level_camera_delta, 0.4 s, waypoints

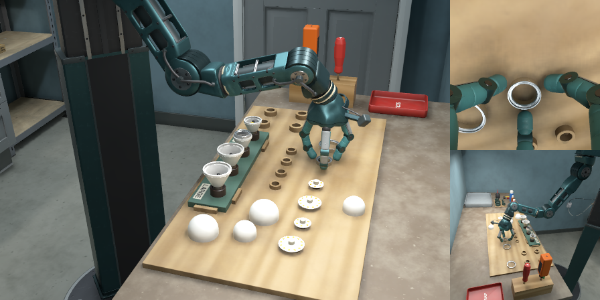R 216 613 1105, -1 100 -1, -95 -1 -32, 46, tips 0 -31 152, 28 16 152, -27 15 152. Base. Camera 642, -1 47 88, 100 3 0

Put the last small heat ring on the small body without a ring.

R500502500500500500490t500505500i496497500m503498500 B500500500
